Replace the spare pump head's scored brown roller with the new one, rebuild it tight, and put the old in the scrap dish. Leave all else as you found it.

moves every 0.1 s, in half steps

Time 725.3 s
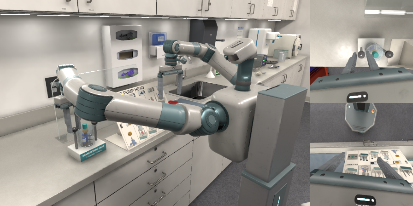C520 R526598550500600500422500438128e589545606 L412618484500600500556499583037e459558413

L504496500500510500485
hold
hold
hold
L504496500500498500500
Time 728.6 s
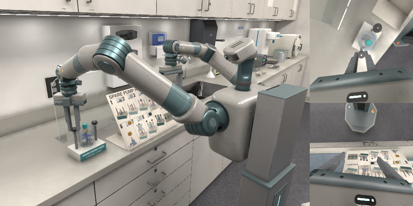C520 R526598550500600500422500438128e589545606 L413618484501600500600499495026e473525429

hold
hold
hold
hold
L502496498498500500511
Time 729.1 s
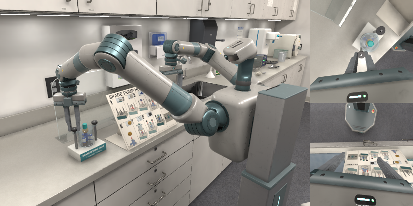C520 R526598550500600500422500438128e589545606 L413618484501600500600499508026e473523430

hold
hold
hold
L504496500500502502500
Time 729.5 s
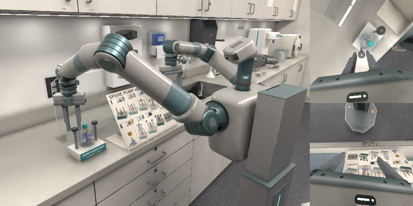C520 R526598550500600500422500438128e589545606 L412618484501600500600499508037e473523431

L504496500500536500500e483528476
L504496500500582500500
L504498500502622500500
L502498498502644500500
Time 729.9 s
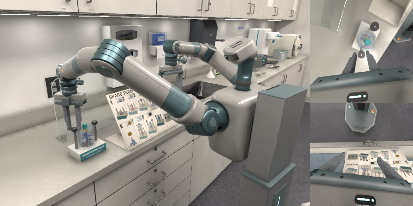C520 R526598550500600500422500438128e589545606 L413618484500600500597499476037e471528426

L502498498500650500500
L504498500500652500500
L504498500500652500500
L504498500500654500500
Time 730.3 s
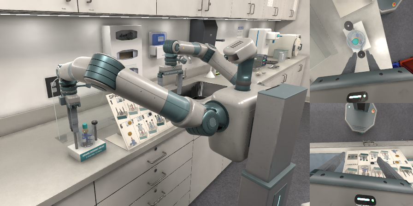C520 R526598550500600500422500438128e589545606 L412618484500600500548500413037e466537419

L502498498500654500500
L502498498500654500500
L502496500500652500500
L504498500500652500500
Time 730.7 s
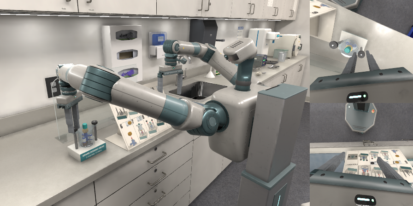C520 R526598550500600500422500438128e589545606 L412618484500600500468500405037e463545416

L504498500500654500500
L504498500500654500500
L504496500500654500500
L504498498500652502500
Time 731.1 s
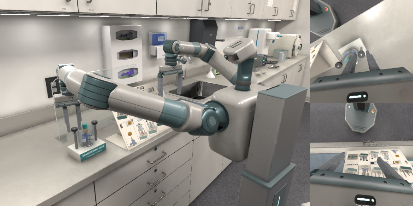C520 R526598550500600500422500438128e589545606 L412618484500600500408500460037e461550414

L504496500500650502500e494512500
L504498498500646500500
L502496500500646500500
L504498500500648500500
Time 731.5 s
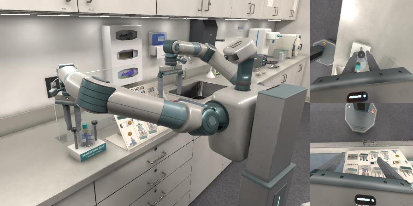C520 R526598550500600500422500438128e589545606 L412618484500600500408500538037e460552414

L502498500500650500500
L504498500500652500500
L504498498500652500500
L504498500500654500500
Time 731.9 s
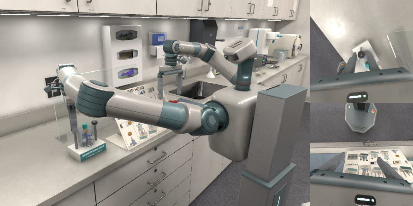C520 R526598550500600500422500438128e589545606 L412618484500600500465500594037e459555413

L504496500502654500500
L504496500502654500500
L502496500502624500500
L502498500500580500500
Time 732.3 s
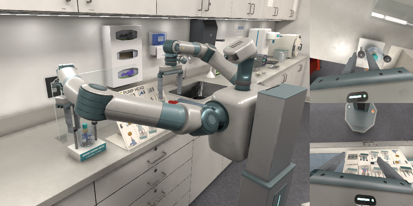C520 R526598550500600500422500438128e589545606 L413618484500600500543500590037e459558413

hold
L504498500500514500485
hold
hold
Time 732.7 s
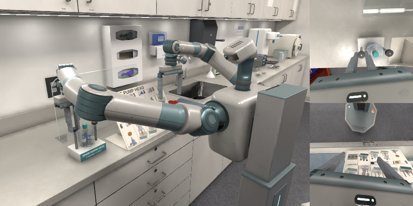C520 R526598550500600500422500438128e589545606 L412618484500600500558500581026e458558413

hold
L504496500500498500493
L504496500500470500504
L504496500500426500500
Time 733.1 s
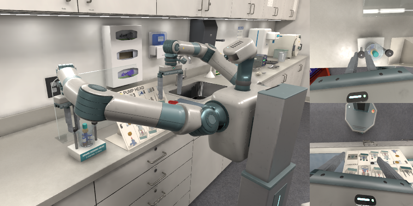C520 R526598550500600500422500438128e589545606 L412618484500600500556500583026e459558413

L504496500500384500500
L504496500500360500500
L504496500500350500500e502488506
L504496500500348500500
